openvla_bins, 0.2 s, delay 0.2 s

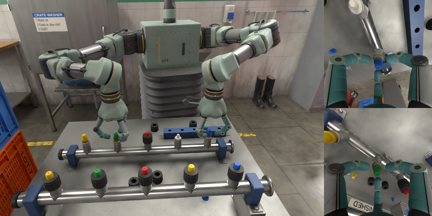R -160 102 724, 1 87 49, 98 -12 18, 39, tips 0 -29 133, 23 13 133, -23 13 133. L 169 93 737, 1 87 49, -23 -47 85, 38, tips 0 28 133, 23 -13 133, -23 -13 133. Base. Camera 549, -1 -87 -49

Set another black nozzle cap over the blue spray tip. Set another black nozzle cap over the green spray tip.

140 133 105 128 116 121 89 128 128 128 128 128 128 128 128 128 125 91 122 128 110 118 88 128 128 128 128 128 128 128 128 128 128 128 128
